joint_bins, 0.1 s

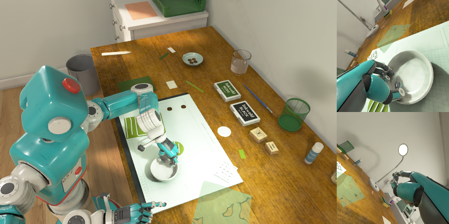R joints 98 59 -69 132 -152 44 -114, 419 -51 141, 65 41 -64, 54 35 77, 0, tips 21 52 62, 19 73 80, 3 26 42, -7 25 39, -14 25 36. L joints 71 68 -42 134 66 -84 62, 359 157 22, 0 -19 -98, -100 -1 0, 7, tips 11 -19 72, 11 -43 73, 4 -29 49, -6 -27 44, -14 -26 39. Torso joints 123. Camera 551 -256 748, -29 62 -73, 91 42 0

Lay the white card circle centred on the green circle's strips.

128 128 128 128 128 128 128 0 128 128 128 128 128 128 128 128 128 128 128 128 128 128 128 135 125 131 125 134 121 126 0 128 128 128 128 128 128 128 128 128 128 128 128 128 128 128 128
